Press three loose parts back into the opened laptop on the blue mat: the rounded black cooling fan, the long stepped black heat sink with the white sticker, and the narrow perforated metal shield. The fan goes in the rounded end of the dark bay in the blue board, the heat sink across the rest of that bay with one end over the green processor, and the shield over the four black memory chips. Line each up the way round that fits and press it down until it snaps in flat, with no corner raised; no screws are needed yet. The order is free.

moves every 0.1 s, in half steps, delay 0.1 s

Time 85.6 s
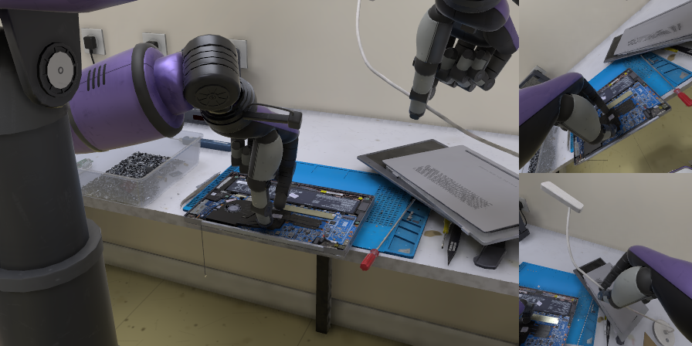C526 R566584490474595514560505580000t523571717i530592719m511579610r482575598l461573589e632523347 L501633488500600500458500409022t526452718i526385719m512422609r483425598l461427589e366585465

hold
L498504498
L498506498
L498508498
hold
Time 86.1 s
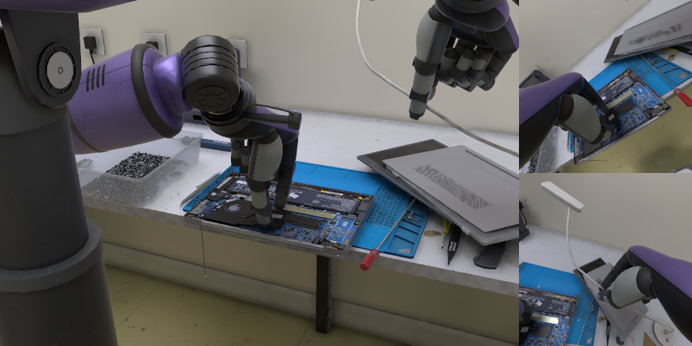C526 R566584490474595514560505580000t523571717i530592719m511579610r482575598l461573589e632523347 L501633488501600501458501409022t526452718i526385719m512422609r483425598l461427589e366585465

hold
L498504498
L498500498
L500500498
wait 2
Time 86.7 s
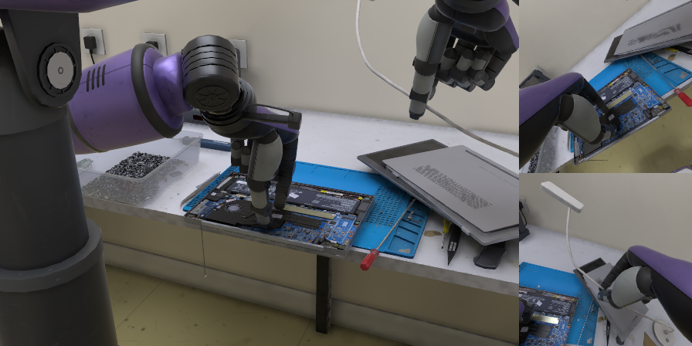C526 R566584490474595514560505580000t523571717i530592719m511579610r482575598l461573589e632523347 L501633488500600500458500409022t526452718i526385719m512422609r483425598l461427589e366585465

L500502498
L500504498e506494513
L500506498
hold
L498508498
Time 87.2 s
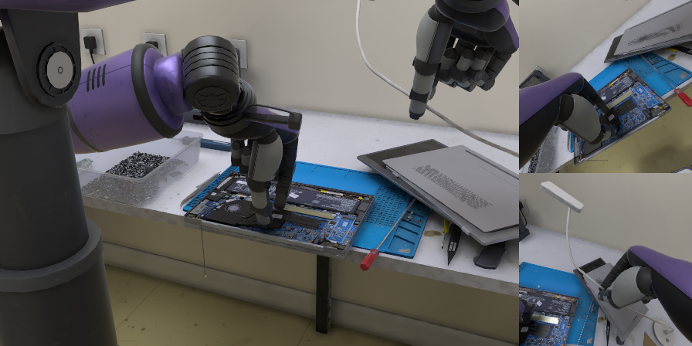C526 R566584490474595514560505580000t523571717i530592719m511579610r482575598l461573589e632523347 L501633488500600501458501409022t526452718i526385719m512422609r483425598l461427589e366585466

hold
hold
L500502498
L500498498
L500496498
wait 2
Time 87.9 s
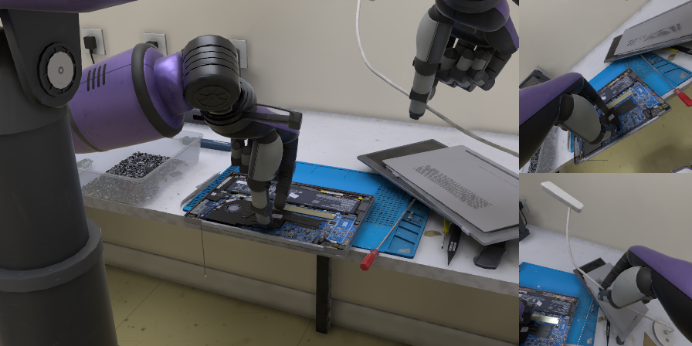C526 R566584490474595514560505580000t523571717i530592719m511579610r482575598l461573589e632523347 L501633488500600500458500409022t526452718i526385719m512422609r483425598l461427589e366585466

L500500498
hold
L500502498
hold
L498502498
